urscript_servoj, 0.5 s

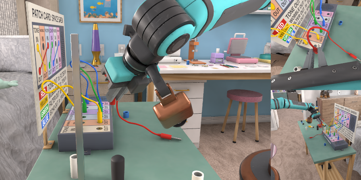R joints -39 24 82 -46 77 -80, 808 395 153, 46 -53 -71, -75 -66 0, 12. Camera 726 934 300, 6 -97 -24, -100 -6 1
servoj([-0.6730, 0.4147, 1.4362, -0.8044, 1.3415, -1.4023])
rq_move(227)

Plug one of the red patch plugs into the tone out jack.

servoj([-0.6098, 0.4405, 1.4710, -0.8301, 1.2207, -1.4236])
rq_move(255)
